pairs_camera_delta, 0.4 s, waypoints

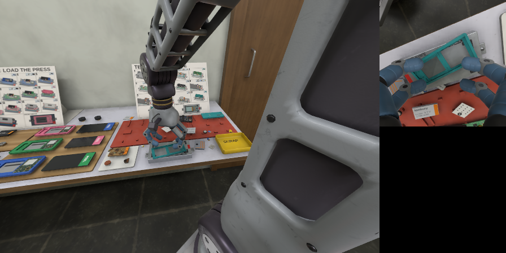R -82 62 463, -1 84 54, -98 -10 15, 51, tips 18 -33 133, 18 33 132, -18 33 132, -18 -33 133. Base. Head -41 34. Camera 368, 0 -83 -56

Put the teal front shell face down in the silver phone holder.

position x=+2 y=+7 z=+5 rotation rx=-0.2 ry=+32.8 rz=+22.5 grip=+1 thumb thumb_x=+0 thumb_y=+0 thumb_z=-1 index index_x=+0 index_y=+0 index_z=+0 middle middle_x=+0 middle_y=+0 middle_z=+0 ring ring_x=+0 ring_y=+0 ring_z=+0 | base forward=+0 left=+0 turn_left=+0.0
